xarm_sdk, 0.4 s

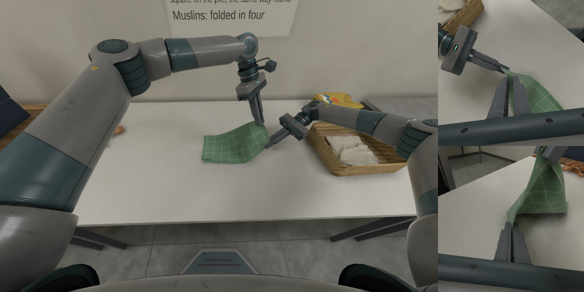R 588 -221 61, -38 80 -46, 90 43 0, 2. L 600 -164 191, -24 -34 -91, -81 59 -1, 10. Base. Head 0 49. Camera 135 -3 576, 66 0 -75, 0 -100 0
right.set_servo_cartesian([588.4, -220.7, 61.1, 179.9, -62.6, 115.4])
right.set_gripper_position(15)
left.set_servo_cartesian([600.2, -164.0, 190.6, -179.6, -24.4, -126.3])
left.set_gripper_position(65)
base.move(0.0, 0.0, 0.0)
head.move(0.0, 48.7)

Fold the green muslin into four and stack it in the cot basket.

right.set_servo_cartesian([588.5, -219.0, 100.7, 179.8, -57.5, 111.5])
right.set_gripper_position(7)
left.set_servo_cartesian([598.5, -145.2, 220.0, -178.6, -26.7, -121.2])
left.set_gripper_position(4)
base.move(0.0, 0.1, 0.0)
head.move(0.0, 48.6)
